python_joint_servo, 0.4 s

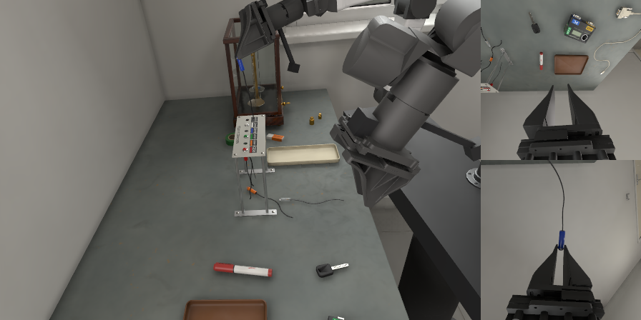R joints 1 -6 103 3 65 20, 512 -203 1176, 88 44 -15, -35 84 41, 12. L joints 15 -4 84 71 97 13, 367 230 1090, 50 0 -87, 0 100 -1, 25. Camera 554 592 1445, -1 -81 -58, -99 9 -11
right.servo_j([0.023, -0.107, 1.791, 0.056, 1.134, 0.357])
right.gripper.move(0.012)
left.servo_j([0.259, -0.066, 1.466, 1.233, 1.695, 0.232])
left.gripper.move(0.025)

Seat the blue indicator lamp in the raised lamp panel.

right.servo_j([0.007, -0.101, 1.889, -0.138, 1.122, 0.482])
right.gripper.move(0.009)
